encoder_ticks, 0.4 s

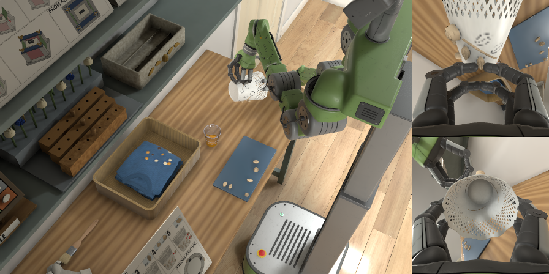R joints 50 -10 54 7 138 -135 58, 437 -246 162, 57 81 14, 63 -32 -71, 112, tips 18 -64 147, 18 64 147, -18 64 147, -18 -62 147. L joints -48 33 46 19 28 -130 58, 503 -153 236, 16 30 -94, -83 55 4, 7, tips 19 12 131, 18 -12 131, -18 -6 129, -18 6 130. Torso joints 824. Base. Camera -22 1138 1606, 28 -55 -78, -87 -49 3
2613,1937,2660,2127,3614,509,2705,112,18,-64,147,18,64,147,-18,64,147,-18,-62,147,1500,2420,2572,2260,2366,564,2708,7,19,12,131,18,-12,131,-18,-6,129,-18,6,130,824,0,0,2048

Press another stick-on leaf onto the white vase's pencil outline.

2613,1936,2660,2126,3616,508,2705,97,18,-37,150,19,22,148,-17,21,148,-17,-25,148,1501,2420,2577,2257,2368,558,2710,0,19,6,129,18,-4,126,-18,-3,127,-18,3,128,824,0,0,2048
